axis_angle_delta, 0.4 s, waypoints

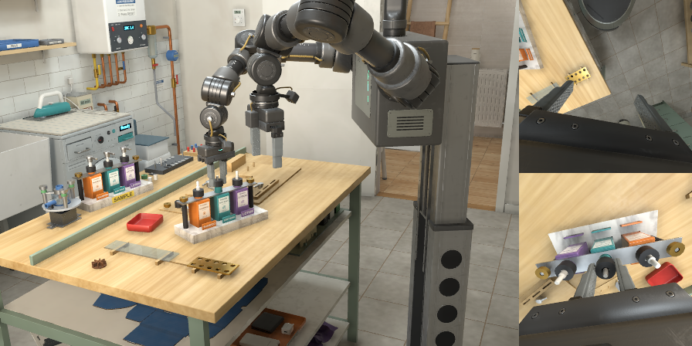R 564 -96 149, 0 0 -100, 77 64 0, 33. L 419 292 335, 0 0 -100, -39 92 0, 110. Base. Camera 454 1598 709, -1 -95 -30, -100 2 -3

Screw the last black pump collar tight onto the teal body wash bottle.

right position: -0.2 -0.1 -0.1; gripper: 0.0
left position: 0.1 0.0 0.0
base: 0.0 0.0 0.0
